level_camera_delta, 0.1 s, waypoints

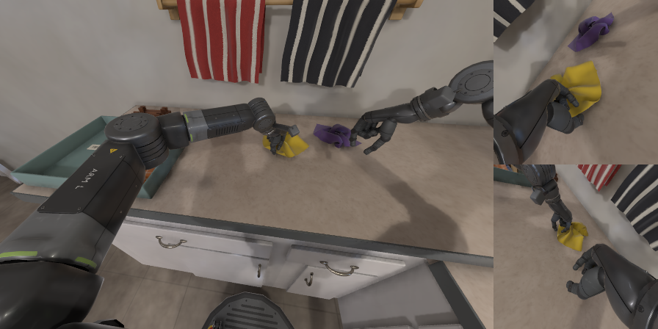R 328 294 380, -15 98 -9, -52 0 85, 15, tips 15 26 124, 15 68 126, 6 43 74, -10 40 66, -21 39 59. L 115 414 513, 2 100 3, -61 3 -79, 7, tips 15 -32 123, 16 -64 124, 6 -43 73, -10 -41 65, -21 -39 59. Base. Head 8 42. Camera 430, 0 69 72, 100 1 0

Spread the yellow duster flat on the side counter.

R500500500501501500501t500500500i500500500m500500500r499500500l501500500 L500504500500500499503t500501501i500498501m500500501r500500501l500500500 B500499500 E502500
